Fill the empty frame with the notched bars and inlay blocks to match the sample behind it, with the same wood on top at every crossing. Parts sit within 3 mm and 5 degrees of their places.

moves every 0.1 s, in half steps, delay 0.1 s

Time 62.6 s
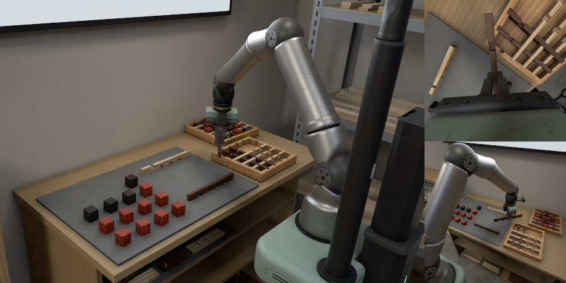C524 R515659599500600500600500505011e549550533

R565500538500462500500
R565502538500462500500
R565504538500462500500
R565508538500462500500
R564512537500462500500
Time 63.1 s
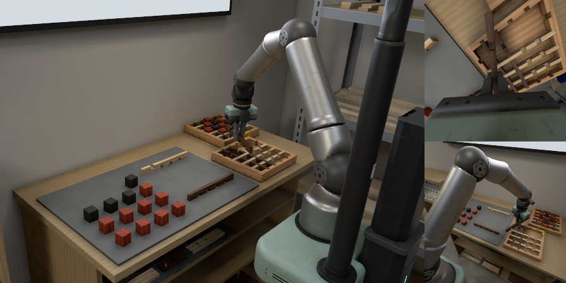C524 R533660610500600500591500541011e559551540

R562516539500464500500
R558520535500466500500
R552522529501468499500
R539528523501472499500
R526534516500476500500
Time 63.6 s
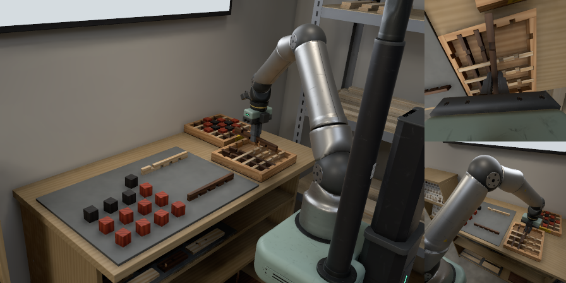C524 R548665618500600500575500566011e566555546

R513536509501486501500
R503534503
R500528500
R500518500500500500500
hold
